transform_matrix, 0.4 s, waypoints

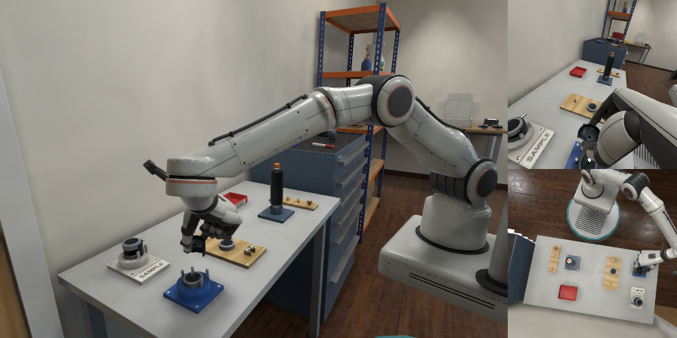R 519 516 904, 41 9 -91, 20 -98 -1, 19, tips 22 38 176, 22 92 178, 9 64 89, -15 60 80, -31 59 72. Base. Camera -38 898 1282, 66 -70 -28, -73 -68 -1
matrix: 0.891 0.197 0.409 0.519 0.174 -0.980 0.093 0.516 0.419 -0.012 -0.908 0.904; gripper: 0.019; thumb: 0.022 0.038 0.176; index: 0.022 0.092 0.178; middle: 0.009 0.064 0.089; ring: -0.015 0.060 0.080; little: -0.031 0.059 0.072
base: 0.000 0.000 0.000

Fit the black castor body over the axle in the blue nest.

matrix: 0.891 0.196 0.409 0.496 0.173 -0.980 0.093 0.540 0.419 -0.012 -0.908 0.886; gripper: 0.004; thumb: 0.023 0.058 0.171; index: 0.024 0.073 0.172; middle: 0.009 0.064 0.088; ring: -0.014 0.060 0.080; little: -0.030 0.059 0.073
